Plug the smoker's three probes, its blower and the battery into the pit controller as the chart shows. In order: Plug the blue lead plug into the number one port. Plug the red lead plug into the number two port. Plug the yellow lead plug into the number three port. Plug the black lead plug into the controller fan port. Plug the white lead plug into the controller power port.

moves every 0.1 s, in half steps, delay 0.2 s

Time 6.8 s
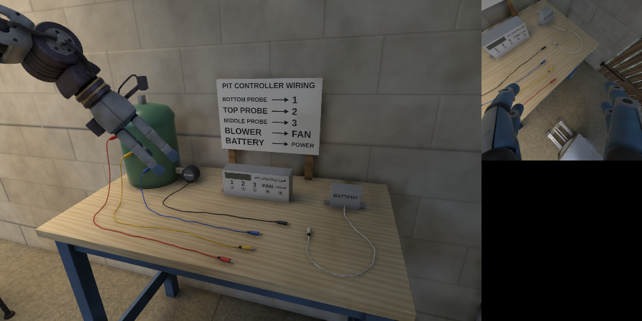C522 R453553392554582516542489410126t518426647i518574647m482574647r482426647e359468317

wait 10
B504500500
B516500500
B531500500
B545500500
B554500500
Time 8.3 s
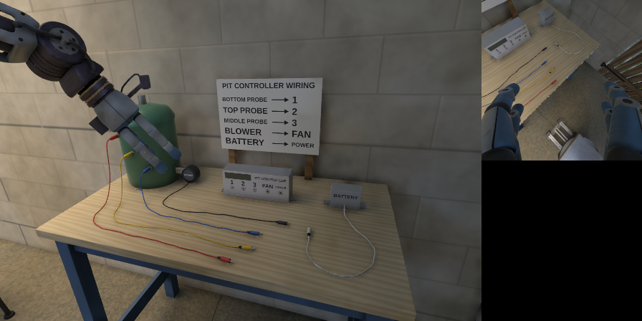C522 R455553396554582516542490410126t518426647i518574647m482574647r482426647e359468319

B559500500
B559500500
B554500501
B544500501
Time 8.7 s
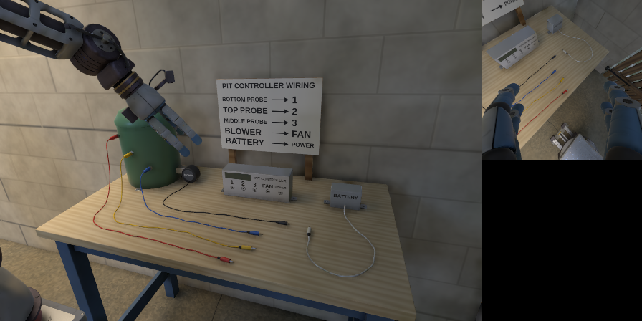C522 R463553418554582516542489410126t518426647i518574647m482574647r482426647e367468340

B531500500
B516500500
hold
hold
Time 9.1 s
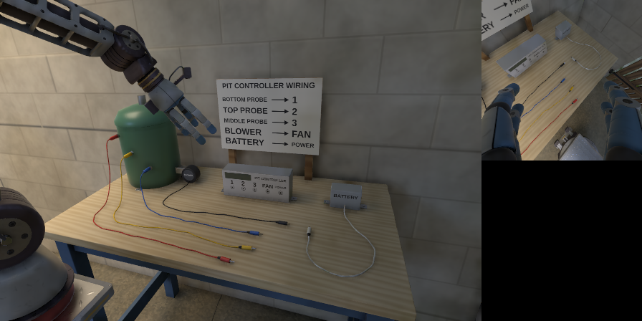C522 R468553434554582516542489410126t518426647i518574647m482574647r482426647e373468358

hold
hold
hold
R500502500
R501510502e500510503
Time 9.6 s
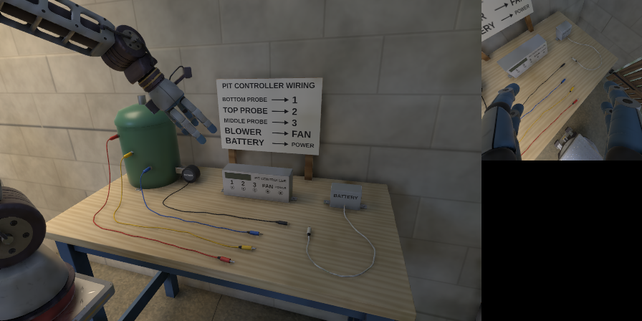C522 R468553434554582516542489410126t518426647i518574647m482574647r482426647e373468359

R501526504e499528506
R501542504e496542508
R501552502e496546508
R500554500e496544508
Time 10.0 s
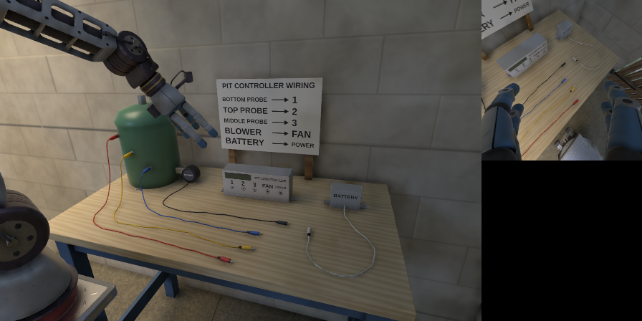C522 R468557435554582516543489410126t518426647i518574647m482574647r482426647e373471360

R499548498e494544505
R499540496e491544502
R499538496e491544502
R499532498e490544500
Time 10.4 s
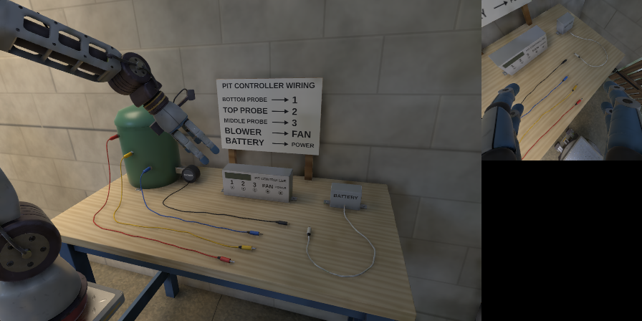C522 R468567435554582516543490410126t518426647i518574647m482574647r482426647e373480362

R499516498e492532499
hold
hold
hold
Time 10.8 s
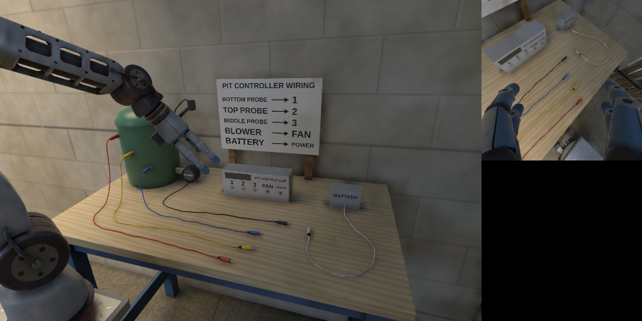C522 R468572434554582516543489410126t518426647i518574647m482574647r482426647e371489362

hold
R511506501494492499500t500501500i500499500m500499500r500501500
R522512503487480500500t500504500i500496500m500496500r500504500
R534522504480462503500t500508500i500492500m500492500r500508500
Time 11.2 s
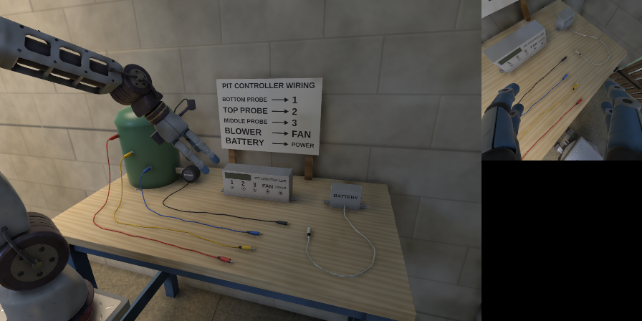C522 R468573434554582516543489410126t518426647i518574647m482574647r482426647e371489362

R541528504474446505500t500510500i500490500m500490500r500510500
R545532506471436505500t500510500i500490500m500490500r500510500
R541534504471432505500t500508500i500490500m500490500r500510500
R538538503471428502500t500506500i500489500m500489500r500511500
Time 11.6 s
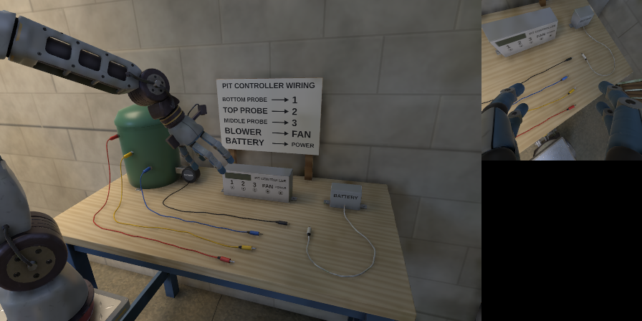C522 R476578435547587518569478431112t518436647i518564647m482564647r482436647e376488368

R536542505470424498500t500505500i500489500m500489500r500511500
R535546506470424491500t500506500i500489500m500489500r500511500
R534548504469424486500t500507499i500489497m500489497r500511497
R530552502469424489500t500508500i500489493m500489493r500511493
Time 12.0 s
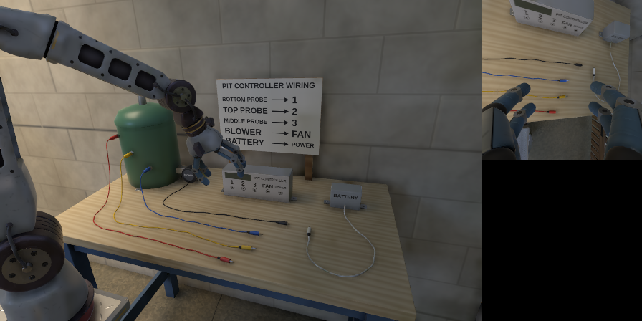C522 R483586436535591521593469481091t518444647i518551647m482551647r482449647e387488377

R529554505467424493500t500508500i500489489m500489489r500511489
R529556505464426503500t500508496i500490486m500490486r500510486
R529558505464428513500t500509493i500490490m500490490r500510490
R526564505468428520500t500509490i500490495m500490495r500510495
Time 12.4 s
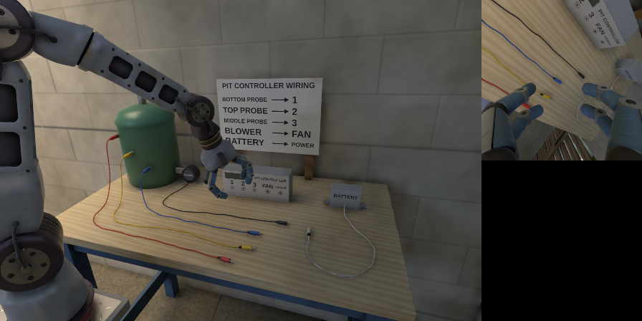C522 R490597437530594518585466541066t518454647i518536638m482536638r482464638e399489384

R526570505470428523500t500509488i500497498m500497498r500503498
R526578505474434522500t500509490i500496499m500496499r500504499
R524584504482442519500t500509495
R515572503490462513500t500507498i500498500m500498500r500502500
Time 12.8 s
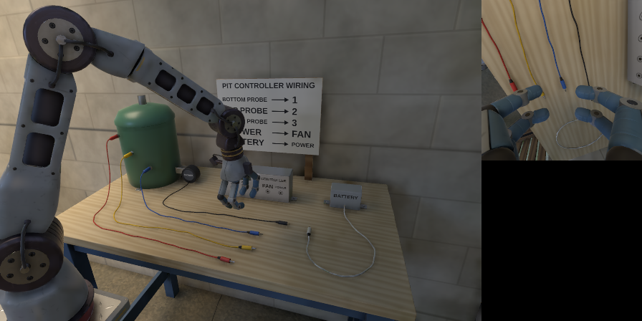C522 R495612438508600505554491584045t518466634i518527631m482527631r482473631e418495394

R508552501496484505500t500498504i500495498m500495498r500505498
R506528501t500493503i500500501m500500501r500500501
R502514499t500497499i500500501m500500501r500500501
Rt500502497
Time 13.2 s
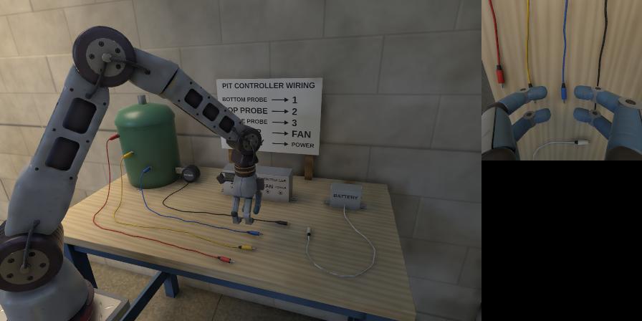C522 R498625438500600500533500594036t518471633i518524630m482524630r482476630e432503402

Rt500504497r500499500
hold
Rt500503500
Ri500499500m500499500r500501500
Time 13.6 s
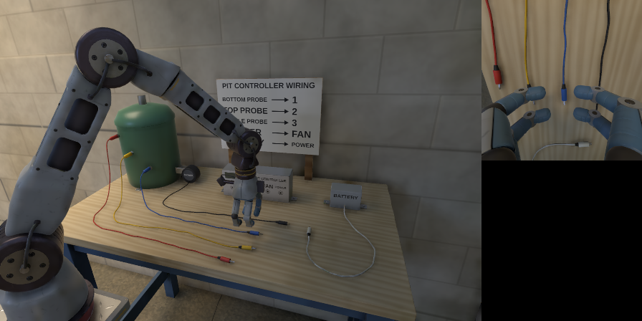C522 R498626438500600500534500594037t518471631i518525631m482525631r482475631e433504402

R495510504t500506500i500495500m500495500r500505500
R491524507500498500500t500506500
R491532507i500495500m500495500r500505500
R491534505500498500500t500503500
R494534502t500502500r500502500
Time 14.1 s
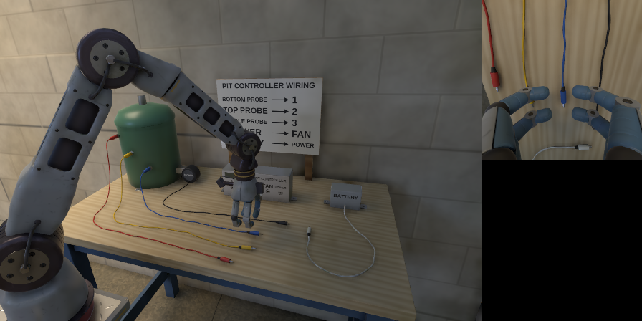C522 R497628439500600500533500594028t518477631i518521631m482521631r482478631e434505403

R498534501t500499499i500498499m500498499r500502499
R500524500t500503498i500493497m500493497r500508497
Rt500501500i500500499m500500499r500501500
Ri500502501m500502501r500498501
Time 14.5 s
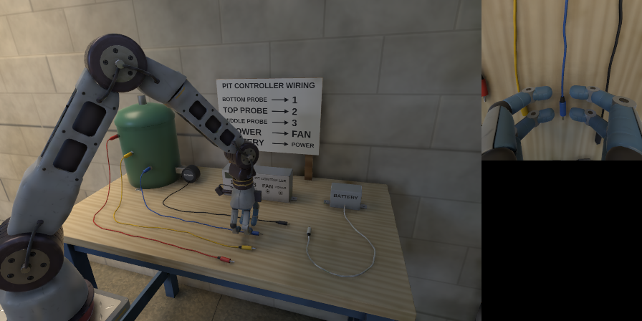C522 R496636439500600500532500595023t518480631i518519631m482519631r482481630e437507405

Rt500500501
Ri500502501m500502501r500498501
R500502500
R500506500
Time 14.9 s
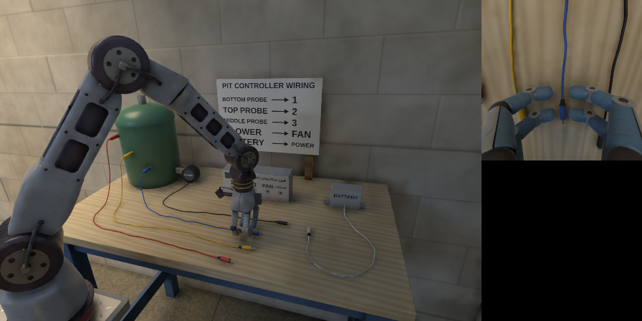C522 R496637439500600500532500595021t518481630i518518630m482518630r482482630e437507405

R500508500
R500508500
R500508500
R500510500
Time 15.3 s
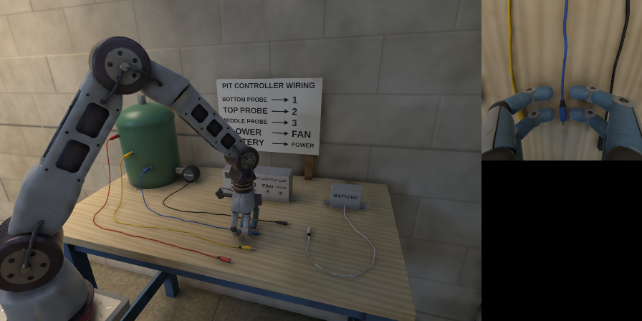C522 R496638439500600500532500595021t518481630i518519631m482519631r482482631e438508406

R500510500
R500508500
R500508500
R500508500
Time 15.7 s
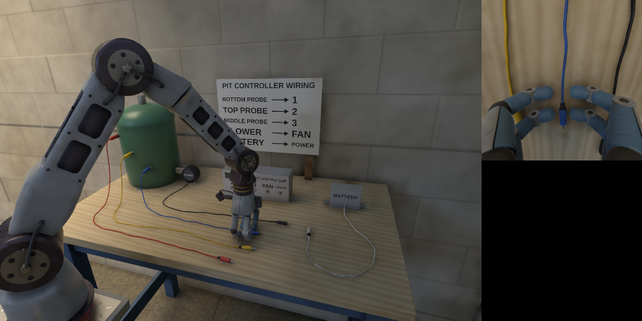C522 R496640439500600500532500595021t518481630i518519631m482519631r482482631e439509406

R500500500
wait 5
R503498498
R506498495
R506502498
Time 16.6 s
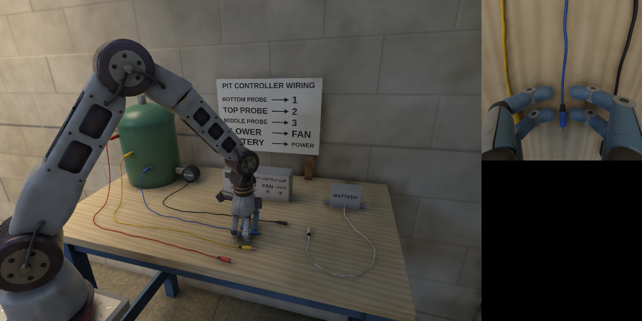C522 R496640439500600500532500595021t518481630i518519630m482519630r482482631e439509406

R503506500
R500504500
R500504500t500502500i500499500m500498500r500502500
Rt500506500i500495500m500495500r500505500
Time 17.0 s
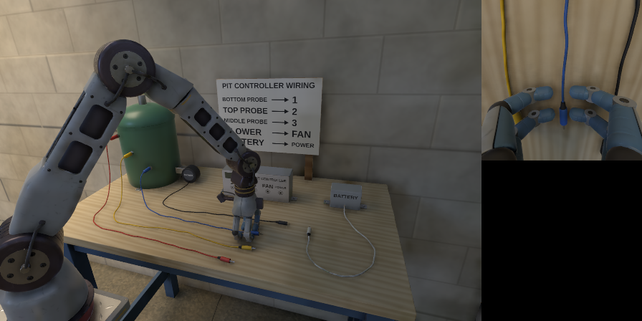C522 R497640439500600500532500595021t518481630i518519630m482519630r482482630e440509406

hold
Rm500495500r500505500
Rt500502500i500496500m500495500r500505500
Rt500502501i500496501
Rt500503501i500496501m500500501r500500501
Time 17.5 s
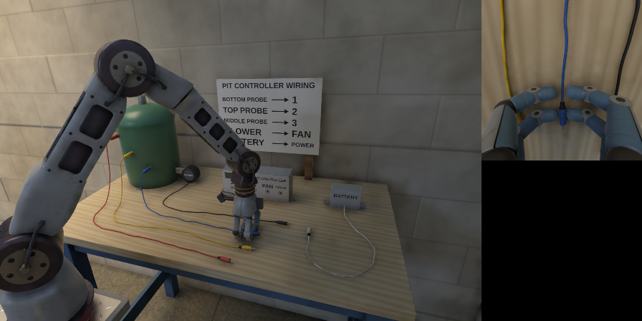C522 R497641439500600500532500595011t518487630i518514630m482514630r482486630e440509406

Rt500503500i500496500m500501500r500499500
Rt500504500i500495500
Rt500504500i500495500
Ri500496500
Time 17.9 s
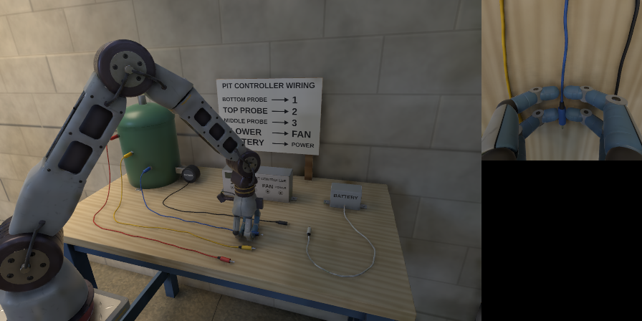C522 R497640439500600500532500595004t518490630i518510630m482513631r482487631e439509406

Rt500503500i500495500
Rt500504500
Ri500495500
Rt500503498i500494497m500494498r500506498
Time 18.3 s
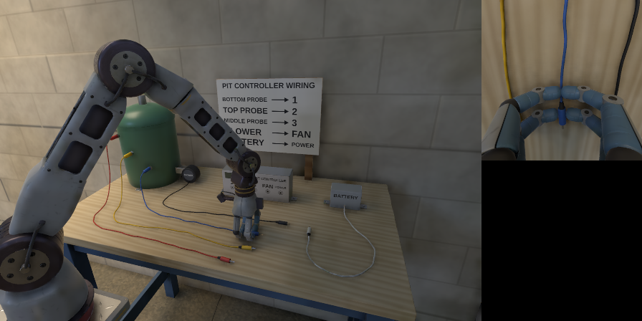C522 R497640439500600500532500595000t518492631i518507631m482514630r482487630e440509406

Rt500509493i500484489m500484491r500515491
Rt500515488i500476481m500477484r500523484
Rt500517487i500475480m500477483r500523483
Rr500523484
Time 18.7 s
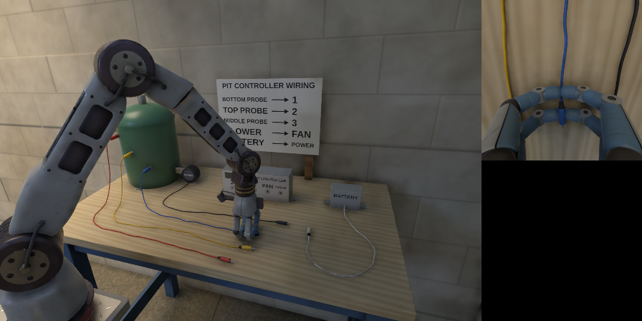C522 R497640439500600500532500595000t518493631i518507631m482511630r482489630e440509406

hold
hold
R498488501
R496472505500496497500
R490456513507478487500i500475480m500477484
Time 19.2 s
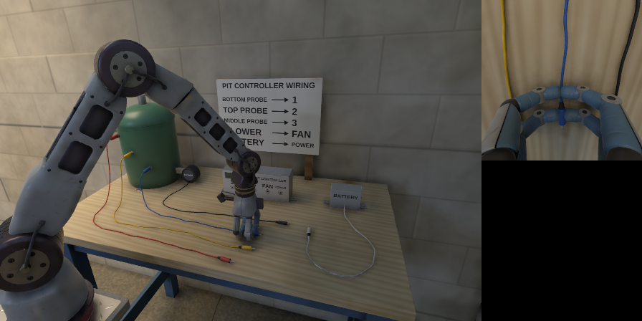C522 R497640439500600500532500595000t518493630i518506630m482510629r482489629e440509406

R482452522513458475500
R476454528515446463500
R473466534514442459500
R469474539511440459500
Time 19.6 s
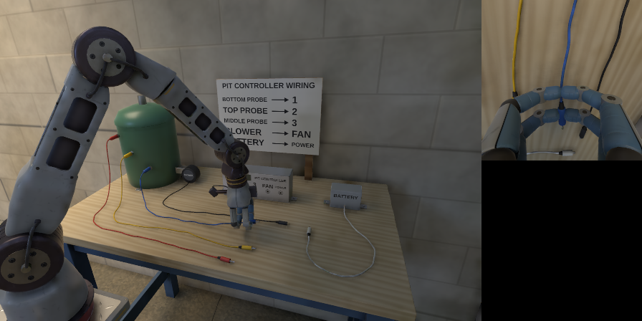C522 R494631442512599507511491599000t518493631i518506630m482510629r482489629e431503403

R466480544505438464500
R463488554494434472500
R463494559481434482500
R465500560470442488500
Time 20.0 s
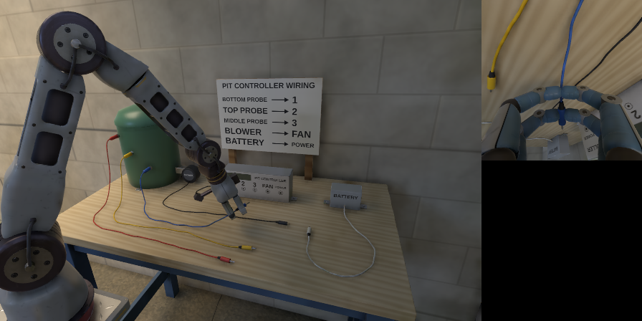C522 R488626451532592523464490593000t518493631i518506630m482510629r482489629e419497400

R469504557463452491500
R471510560453456491500
R473514564445458492500
R479518567445460495500
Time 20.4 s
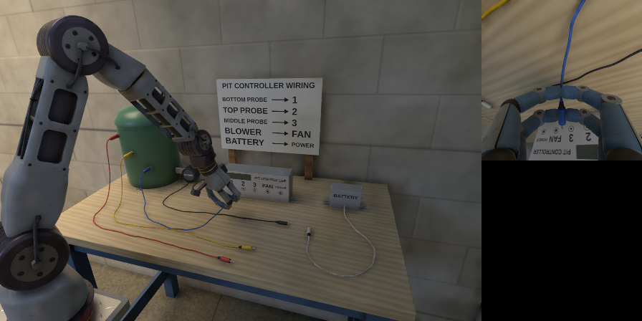C522 R481626464532594514429513569000t518493631i518506630m482510629r482489629e416498407

R484522568450464498500
R493524556466474499500
R499520541484486499500
R503510523
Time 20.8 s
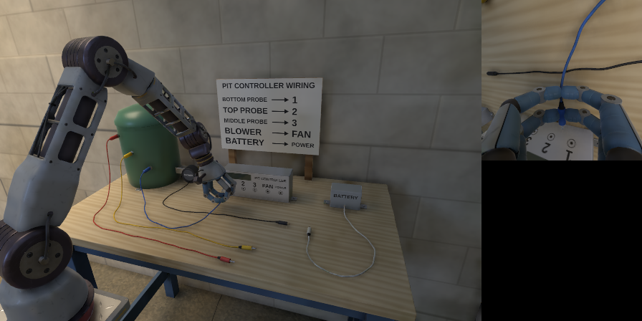C522 R477630477534593488414536537000t518493631i518506630m482510629r482489629e417506424

R501504512
hold
hold
hold
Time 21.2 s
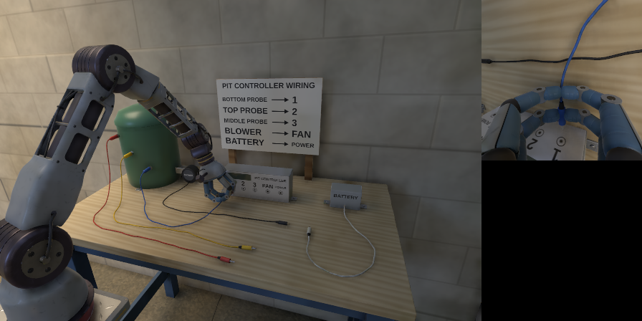C522 R478632482535593486413538532000t518493631i518506630m482510629r482489629e419511431

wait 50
R502500503
R504498505
R505498506
R505498506500498500500
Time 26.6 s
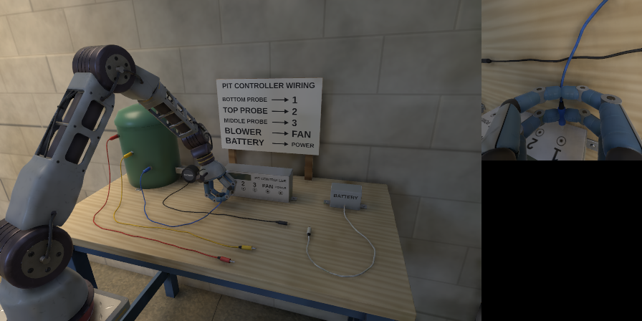C522 R478632482535593486413538532000t518493631i518506630m482510629r482489629e419511431

R505498506
R505498506
R505500509
R505500509
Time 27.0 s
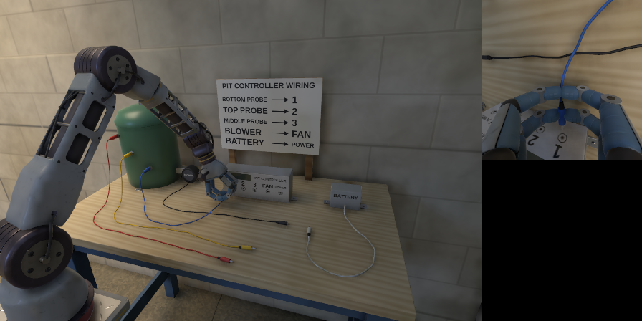C522 R479632483535593486413538531000t518493631i518506630m482510629r482489629e419511431

R503500510
R503500510
R503500510
R505500509
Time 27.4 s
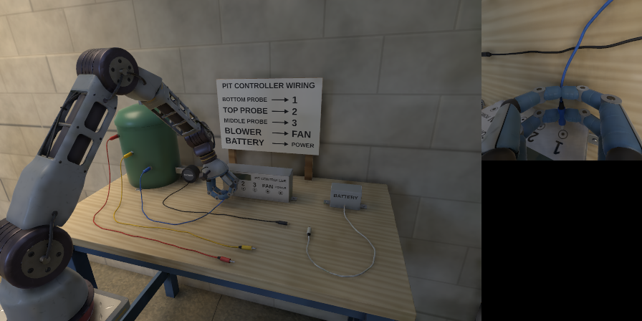C522 R480632485535593486413537532000t518493631i518506630m482510629r482489629e420512432

R505500509
R503500510
R503500510
R503500510
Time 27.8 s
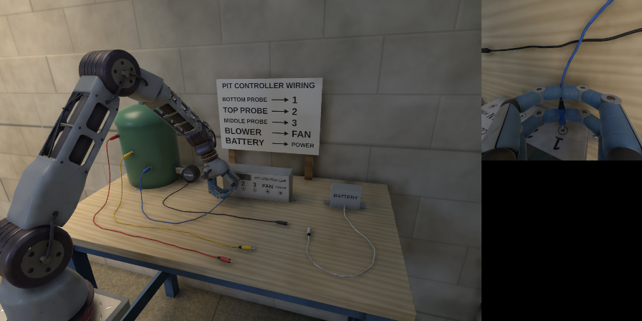C522 R481632487535593486413537532000t518493631i518506630m482510629r482489629e420513434

R505498509
R504498512
R505500514
R504500512
